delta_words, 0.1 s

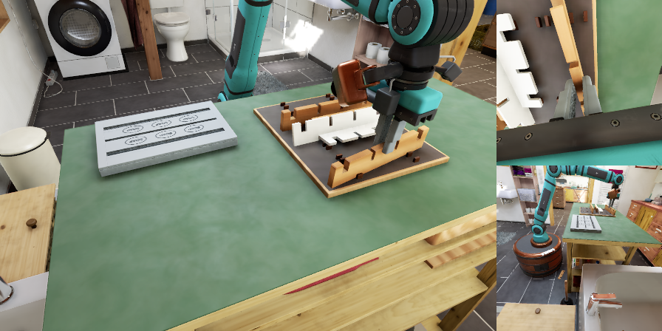R 255 327 486, -1 100 1, 49 1 -87, 12. Base. Camera 1253, 0 62 79, 100 0 0

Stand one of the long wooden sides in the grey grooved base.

R right 15 near 6 cw 1 tipright 1 close 12
